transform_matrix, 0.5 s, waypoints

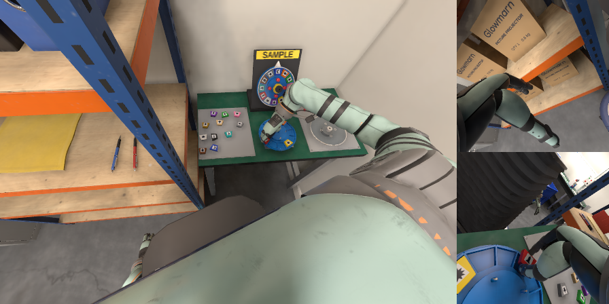R 335 -328 347, 0 0 -100, -19 98 0, 11, tips 13 23 104, 13 54 105, 5 38 53. L 177 243 81, 0 0 -100, -100 0 0, 81, tips 13 10 103, 18 -89 104, 3 -90 105. Base. Camera 101 -30 902, 39 -22 -89, -42 -91 4
right matrix: -0.982 -0.189 0.000 0.335 -0.189 0.982 0.005 -0.328 -0.001 0.005 -1.000 0.347; gripper: 0.011; thumb: 0.013 0.023 0.104; index: 0.013 0.054 0.105; middle: 0.005 0.038 0.053
left matrix: 0.000 -1.000 -0.005 0.177 -1.000 0.000 0.001 0.243 -0.001 0.005 -1.000 0.081; gripper: 0.081; thumb: 0.013 0.010 0.103; index: 0.018 -0.089 0.104; middle: 0.003 -0.090 0.105
base: 0.000 0.000 0.000

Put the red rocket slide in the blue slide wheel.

right matrix: -0.982 -0.189 0.011 0.335 -0.189 0.980 -0.064 -0.330 0.001 -0.065 -0.998 0.352; gripper: 0.015; thumb: 0.013 0.020 0.104; index: 0.013 0.058 0.106
left matrix: 0.000 -1.000 -0.005 0.177 -1.000 0.000 0.000 0.243 0.000 0.005 -1.000 0.081; middle: 0.003 -0.089 0.105
